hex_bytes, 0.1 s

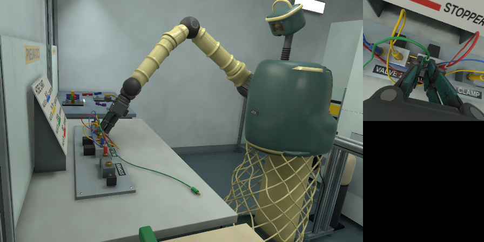R -331 345 1134, -48 85 -21, -40 0 92, 14. Camera 448, 2 24 97, 100 -10 0

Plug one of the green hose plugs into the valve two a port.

7EE7FC820800800800FFF
